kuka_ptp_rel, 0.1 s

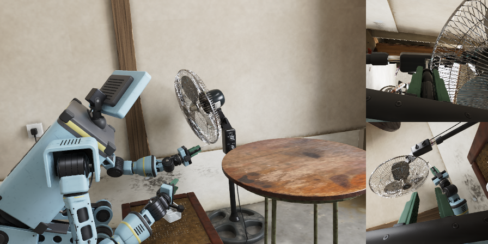R joints 45 16 -23 117 -100 29 -140, 546 -23 541, 57 82 9, -10 18 -98, 32. L joints 66 30 -20 82 -91 -26 26, 770 390 555, 95 15 28, -26 -14 95, 18. Torso joints 54. Camera 333 -1392 1176, 19 95 -24, 97 -21 -8

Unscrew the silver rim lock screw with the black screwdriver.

L: PTP_REL {A1 0.03, A2 0.22, A3 -0.11, A4 0.21, A5 0.61, A6 0.10, A7 11.93}
L: GRIP(0.4)
